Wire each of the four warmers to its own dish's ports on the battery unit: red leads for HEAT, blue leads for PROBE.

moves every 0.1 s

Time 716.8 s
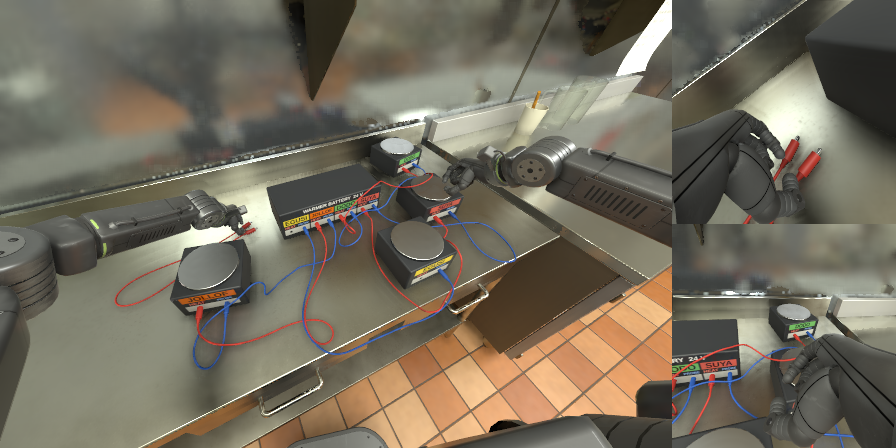C545 R569590368447584511518498598009t514524591i515555592m505537563r492534555l482533549e623552272 L432634376520598506529500404009t515476590i515445592m506464562r492466555l482467550e405560286 E490545

L499505499500500500500
hold
hold
hold
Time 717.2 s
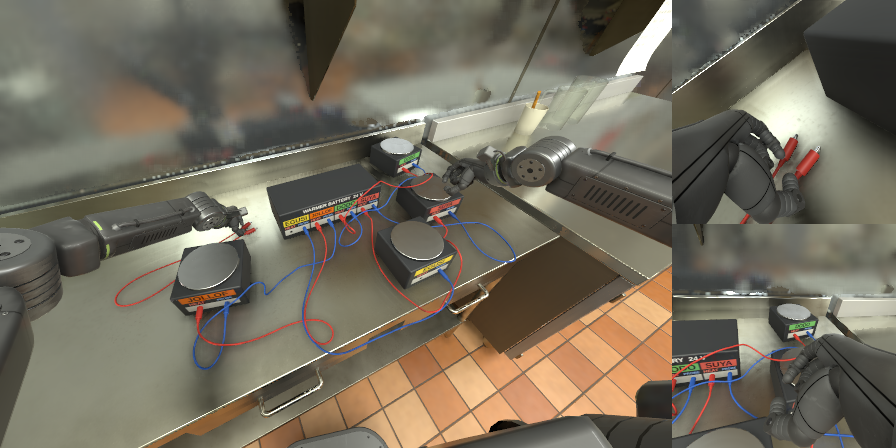C545 R568590368447584511518498598009t514524591i515555592m505537563r492534555l482533549e623552272 L432635376520598506529500404009t515476590i515445592m506464562r492466555l482467550e405561286 E490545

L502504501499504504500
L504510504498507508500
L505516505498509509500
L505519504498508508500
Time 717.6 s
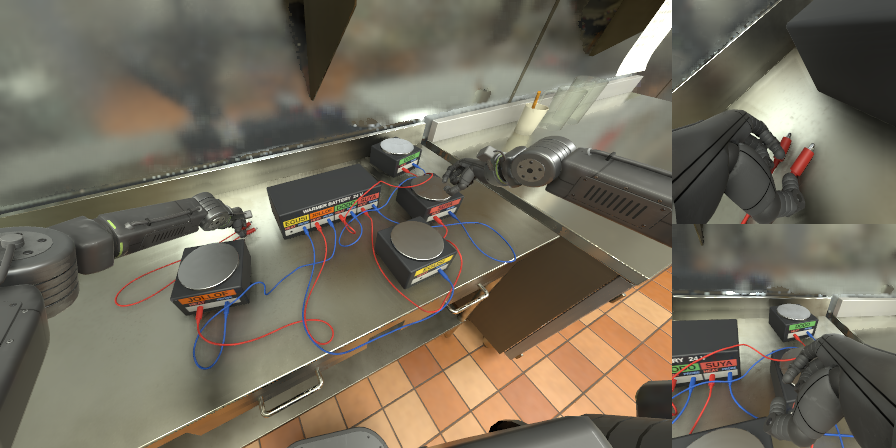C545 R568590368447584511518498598009t514524591i515555592m505537563r492534555l482533549e623552272 L433638378513599503522500402009t515476590i515445592m506464562r492466555l482467550e408563288 E490545

L503518502
L501516500
hold
L499505498
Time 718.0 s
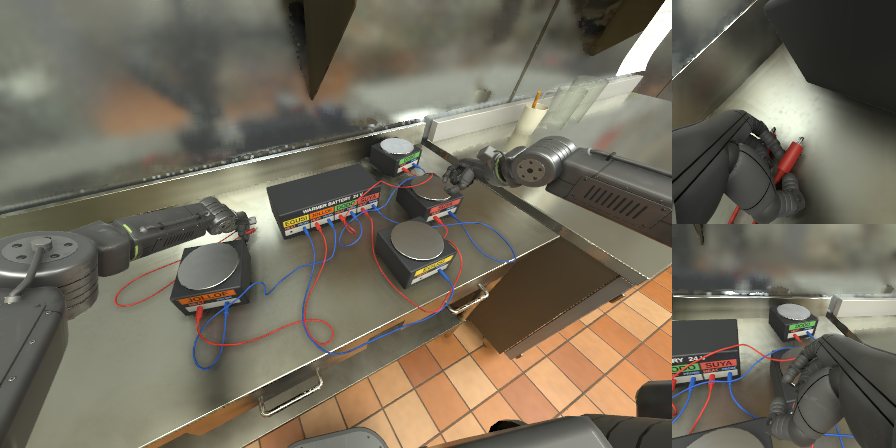C545 R568590368447584511518498598009t514524591i515555592m505537563r492534555l482533549e623552272 L433643378510599502519500402009t515476590i515445591m506464562r492466555l482467550e412566289 E490545

hold
hold
hold
Lt500496500i500504500
Lt500495500
